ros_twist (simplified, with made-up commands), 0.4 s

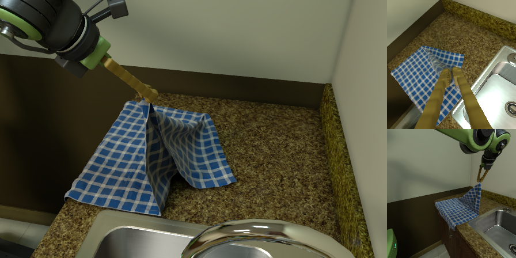R 777 39 1232, 31 56 -77, 84 -54 -5, 2. Camera 1025 -463 1555, -24 77 -59, 95 30 0

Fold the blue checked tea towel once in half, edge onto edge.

twist: {linear: {x: -0.001, y: 0.001, z: 0.003}, angular: {x: 0.00, y: 0.00, z: 0.00}}
gripper: {position: 0.000}
